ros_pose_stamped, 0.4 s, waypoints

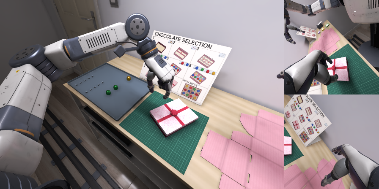R 477 -319 272, 0 0 -100, 100 0 0, 96, tips 15 -12 123, 21 106 124, 4 106 125, -13 107 122, -28 104 102. L 453 48 180, 0 0 -100, 37 93 0, 26, tips 14 -18 124, 15 -75 125, 6 -43 74, -10 -40 66, -21 -39 60. Base. Head 15 44. Camera 129 22 483, 69 19 -70, 26 -96 0
right_pose: {position: {x: 0.4765, y: -0.3188, z: 0.2718}, orientation: {x: -0.707, y: -0.707, z: 0.000, w: 0.000}}
right_gripper: {position: 0.0960}
right_thumb: {thumb_x: 0.0150, thumb_y: -0.0120, thumb_z: 0.1231}
right_index: {index_x: 0.0211, index_y: 0.1056, index_z: 0.1242}
right_middle: {middle_x: 0.0040, middle_y: 0.1063, middle_z: 0.1253}
right_ring: {ring_x: -0.0125, ring_y: 0.1067, ring_z: 0.1216}
right_little: {little_x: -0.0281, little_y: 0.1044, little_z: 0.1022}
left_pose: {position: {x: 0.4527, y: 0.0477, z: 0.1795}, orientation: {x: 0.187, y: 0.982, z: 0.000, w: 0.001}}
left_gripper: {position: 0.0262}
left_thumb: {thumb_x: 0.0145, thumb_y: -0.0181, thumb_z: 0.1244}
left_index: {index_x: 0.0146, index_y: -0.0754, index_z: 0.1254}
left_middle: {middle_x: 0.0065, middle_y: -0.0433, middle_z: 0.0742}
left_ring: {ring_x: -0.0095, ring_y: -0.0401, ring_z: 0.0658}
left_little: {little_x: -0.0212, little_y: -0.0391, little_z: 0.0597}
base: {forward: 0.0000, left: 0.0000, turn_left: 0.000}
head: {pan: 0.268, tilt: 0.773}

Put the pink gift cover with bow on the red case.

finished: true
